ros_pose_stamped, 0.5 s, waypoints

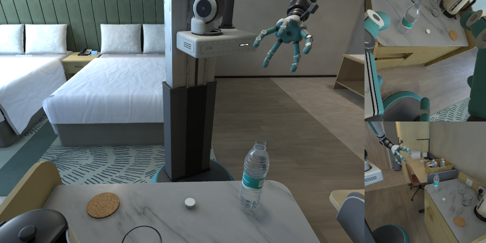R 473 50 1192, 42 -71 -56, -91 -35 -24, 143, tips 0 -79 147, 75 -25 147, 47 64 147, -47 64 147, -75 -25 147. Camera 1043 -572 1362, -79 37 -48, 42 91 0
pose: {position: {x: 0.4734, y: 0.0495, z: 1.1915}, orientation: {x: 0.695, y: -0.545, z: 0.437, w: 0.170}}
gripper: {position: 0.1427}
thumb: {thumb_x: 0.0000, thumb_y: -0.0793, thumb_z: 0.1469}
index: {index_x: 0.0755, index_y: -0.0247, index_z: 0.1470}
middle: {middle_x: 0.0466, middle_y: 0.0642, middle_z: 0.1470}
ring: {ring_x: -0.0466, ring_y: 0.0642, ring_z: 0.1470}
little: {little_x: -0.0755, little_y: -0.0247, little_z: 0.1470}

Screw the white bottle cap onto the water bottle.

pose: {position: {x: 0.4989, y: -0.0555, z: 1.1613}, orientation: {x: 0.596, y: -0.690, z: 0.394, w: 0.114}}
gripper: {position: 0.1092}
thumb: {thumb_x: 0.0000, thumb_y: -0.0660, thumb_z: 0.1470}
index: {index_x: 0.0564, index_y: -0.0184, index_z: 0.1470}
middle: {middle_x: 0.0342, middle_y: 0.0475, middle_z: 0.1470}
ring: {ring_x: -0.0343, ring_y: 0.0475, ring_z: 0.1470}
little: {little_x: -0.0564, little_y: -0.0184, little_z: 0.1470}
